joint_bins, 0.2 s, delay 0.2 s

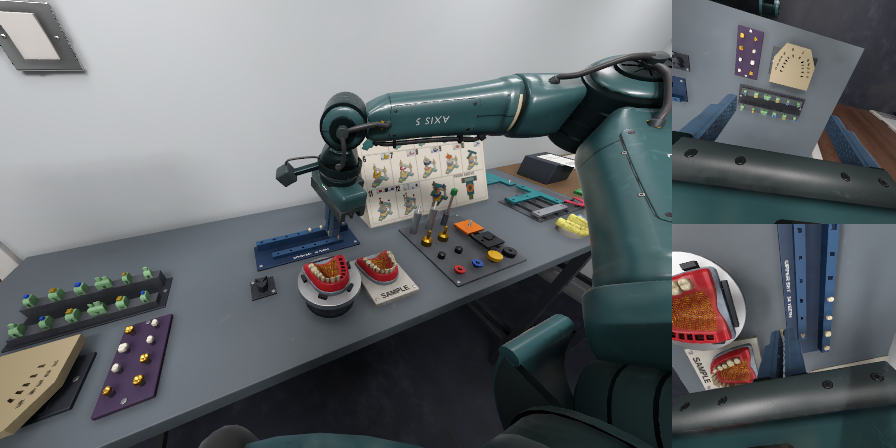R joints 125 43 -113 110 -74 78 -34, 448 -169 79, 18 2 -98, 98 12 18, 5. L joints -15 139 41 95 139 -99 34, 380 269 257, 0 0 -100, 0 100 0, 110. Torso joints 260. Base. Head -23 35. Camera 111 -34 345, 75 -32 -57, -39 -92 0

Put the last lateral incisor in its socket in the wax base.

134 136 138 152 138 130 116 15 128 128 128 129 128 128 128 255 129 128 128 128 128 128
